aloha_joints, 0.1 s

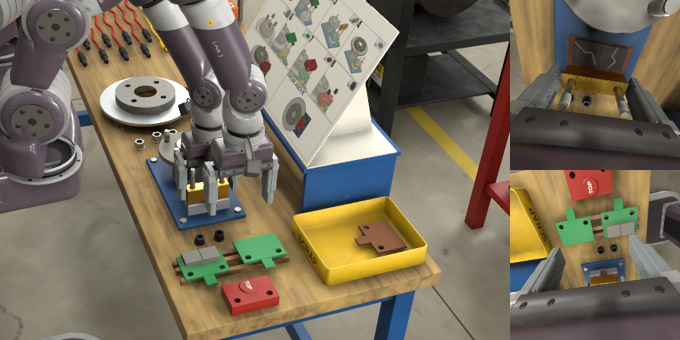R joints 16 17 25 113 0 25 -104, 373 -280 161, 0 0 -100, -100 4 0, 94. L joints -43 38 38 71 0 33 -49, 382 -110 65, 0 0 -100, 100 -4 0, 94. Torso joints 745. Base. Camera -112 -1325 1070, 35 72 -59, 91 -40 6
[-0.750, 0.671, 0.660, 1.232, -0.004, 0.581, -0.861, 1.00, 0.282, 0.293, 0.438, 1.971, 0.007, 0.438, -1.819, 1.00, 0.745, 0.000, 0.000, 0.000]

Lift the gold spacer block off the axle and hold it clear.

[-0.750, 0.671, 0.659, 1.231, -0.004, 0.582, -0.861, 1.00, 0.282, 0.293, 0.437, 1.970, 0.008, 0.438, -1.820, 1.00, 0.745, 0.000, 0.000, 0.000]
